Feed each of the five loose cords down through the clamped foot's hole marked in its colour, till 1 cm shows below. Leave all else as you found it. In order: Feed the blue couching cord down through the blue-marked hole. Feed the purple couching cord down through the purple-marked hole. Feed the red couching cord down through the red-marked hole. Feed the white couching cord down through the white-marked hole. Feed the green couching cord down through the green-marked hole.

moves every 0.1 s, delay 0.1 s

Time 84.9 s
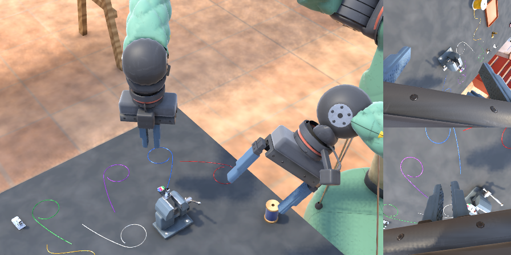C543 R479708451500600501599500488014e491632578 L529689405437576485422439517110e674663356

R505505489499505501500 L503497527476521510500
L503497531474520511500
R501499500500500500500 L504497532473518511500
L504497531473517511500
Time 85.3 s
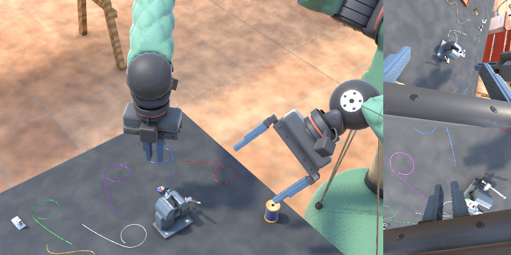C543 R481710447500600500598500482014e491631572 L530689418422559481443445561110e676662356

L504498530473515511500
L504497531471513512500e489500502
L504497531470511511500e484499504
L503497532469510511500e480501505
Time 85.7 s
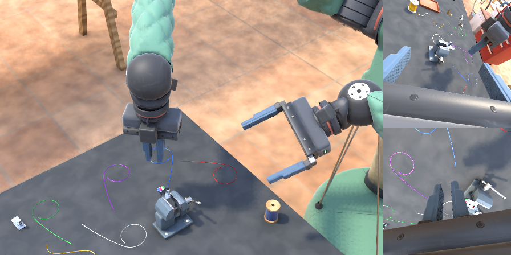C543 R481711447500600500598500483014e491631571 L531688431409536479467471590110e673661357

L495502524475507511500e478507504
L484509512483504510500e476518503
L480512503490502508500
L483510498496501505500
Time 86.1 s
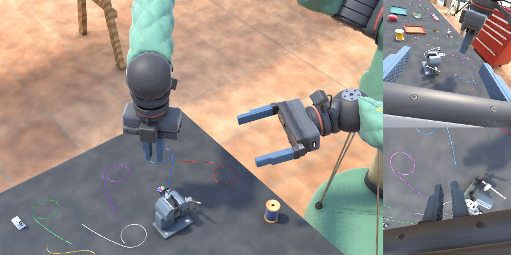C543 R481711447500600500598500483014e491632571 L527691440404515478478499598110e663662359

L490504498499500503500
hold
hold
hold
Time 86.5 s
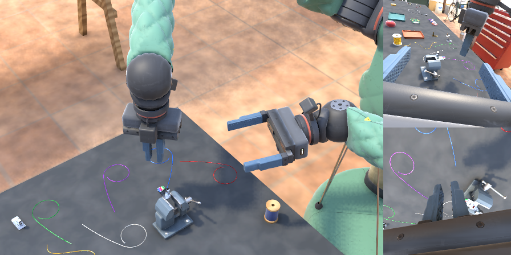C543 R481711447500600500598500483014e491631571 L523693439403511478478500598110e659667359

hold
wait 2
R502497500 L502497499
R503496500
L502498500
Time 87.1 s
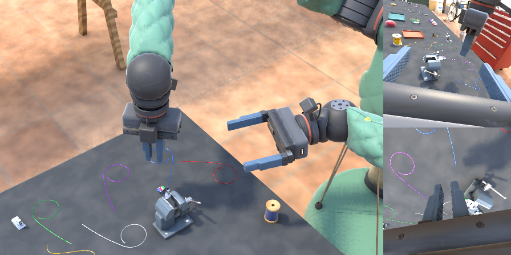C543 R481710447500600500598500482014e491631571 L523693439403511478478500598110e659667359

hold
hold
R504503503
R508509506e493516500
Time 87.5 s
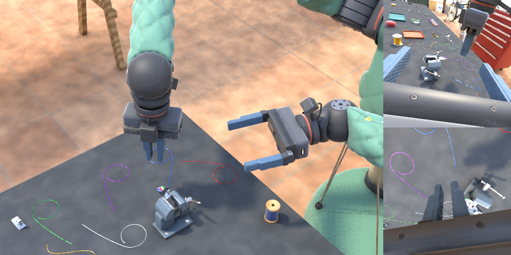C543 R482711447500600500598500482014e491632572 L523693439403511478478500598110e660667359

R513516511e490524505
R514521514500499500500
R513525512
R510526508 L502498500
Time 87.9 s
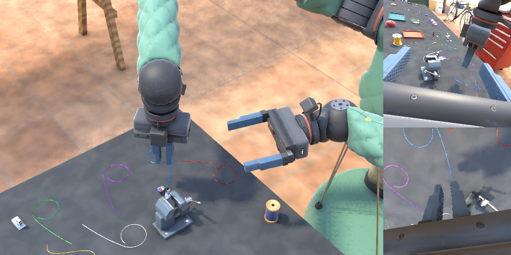C543 R487720452500600500599500483014e488639576 L523693439403511478478500598110e660667359

R505520504
R503515501
R501506500
hold
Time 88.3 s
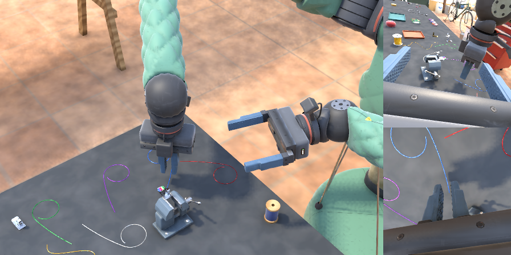C543 R488728453500600500599500483014e487642576 L523693439403511478478500598110e660667359

hold
hold
R502504500500500499500
R502510500
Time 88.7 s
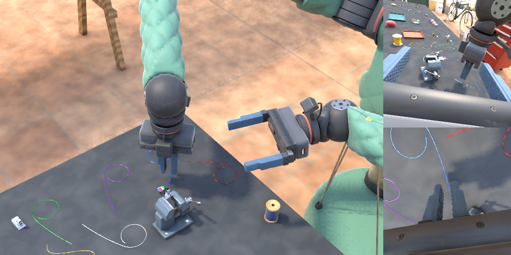C543 R488728453501600500599500483014e487643576 L523693439403511478478500598110e660667359

R502512501500500499500e497507492
R502510501e498505493
R502505500
hold
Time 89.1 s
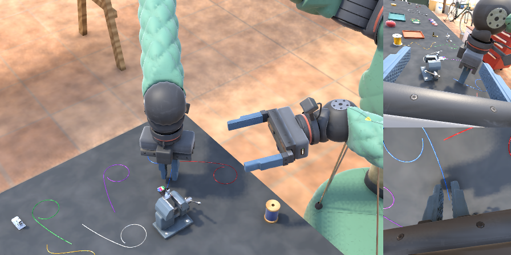C543 R488733453502600500599498483014e486644576 L523693439403511478478500598110e660667359

hold
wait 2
R501500500
R501502500
R501503500
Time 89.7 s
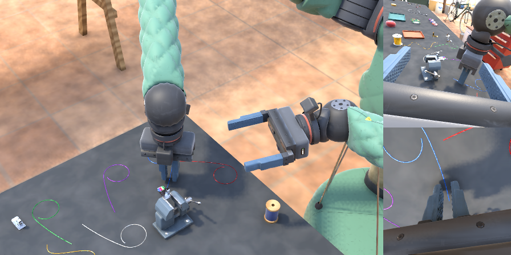C543 R488734453502600500599499483014e486644576 L523693439403511478478500598110e660667359

R501503500
R501503500
R501502500
R502502500
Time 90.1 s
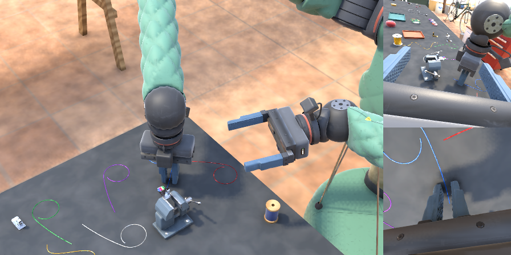C543 R488736453502600500599499483014e486645575 L523693439403511478478500598110e660667359

R502503500
R501498500
hold
hold
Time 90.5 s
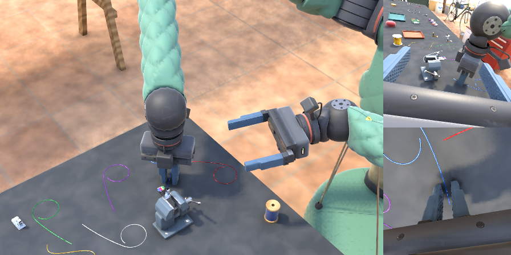C543 R488736453501600500599499483014e486645575 L523693439403511478478500598110e660667359

hold
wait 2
R502499501
hold
R501499500
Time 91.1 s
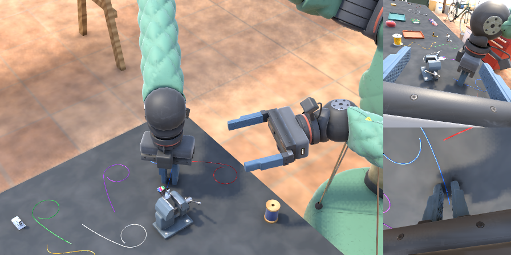C543 R488736453501600500599499483014e486645575 L523693439403511478478500598110e660667359

R500499500
hold
hold
R501499500500500500492
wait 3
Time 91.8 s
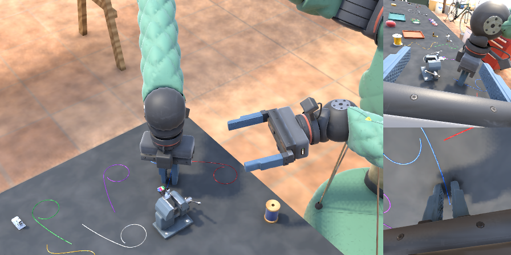C543 R488736453502600500599498483006e486646575 L523693439403511478478500598110e660667359

R501498500
R501496500500500501500
R502492500500500502500
R502487501
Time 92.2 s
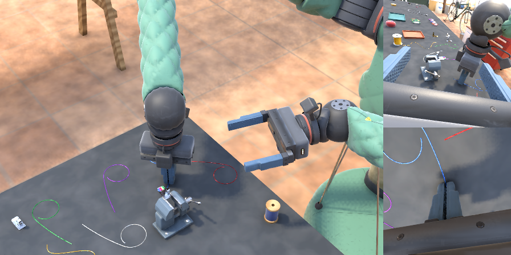C543 R488736453501600500599499483002e486645575 L523693439403511478478500598110e660667359

R502484501
R501489500
hold
hold
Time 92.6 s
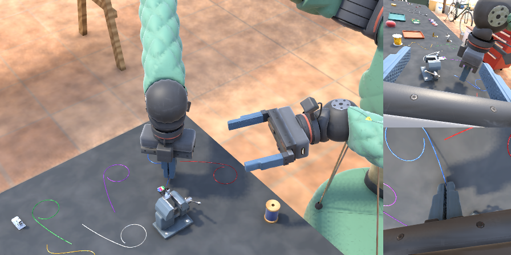C543 R488731453500600500599500483002e487644576 L523692439403511478478500598110e660667359

R501498500
hold
hold
R502498501
hold
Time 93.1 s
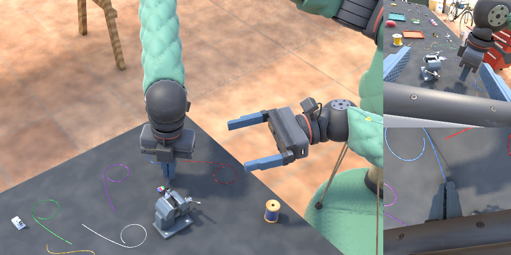C543 R488731453500600500599500483002e487644576 L523693439403511478478500598110e660667359

hold
hold
R501489500500502500500
R502480500500505500500
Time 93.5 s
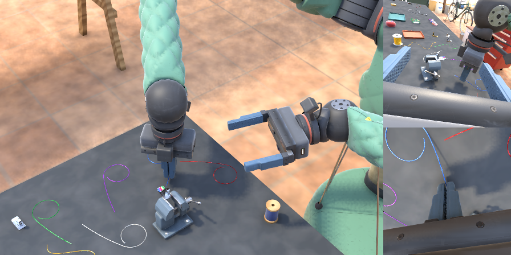C543 R488731453500600500599500483002e487644576 L523693439403511478478500598110e660667359

R503471499499512499500e504489497
R504465498498520498500
R506465496497527497500
R508471495496531496500
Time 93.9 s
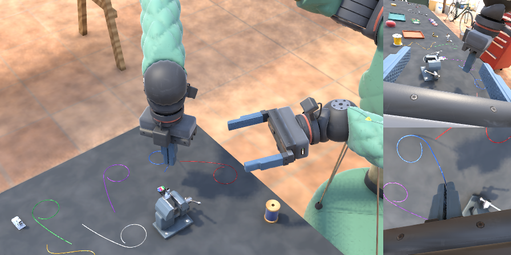C543 R489717452503600497589496455002e489637579 L523692439403511478478500598110e660667359

R508476493496532494500e503492499
R509479493496533492500e503493499
R510486492495533490500e500500501
R510493491494532488500e498505503
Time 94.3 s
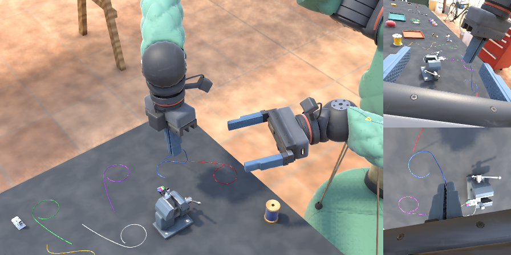C543 R493709449510599487556484419002e491634582 L523693439403511478478500598110e660667359

R510497490494531486500
R510497490494530485500 L500499500
R509496489494530483500 L496502499
R508494488494529482500 L490506498
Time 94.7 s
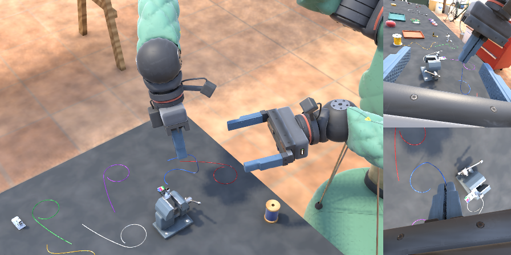C543 R496708445523593471509469405002e490638586 L522693439403511478478500598110e659668359

R507494488495527480500e496511503 L482512496
R507494488496525478500 L476516495
R506493488496525477500 L470520493
R504493488496524475500 L465523492
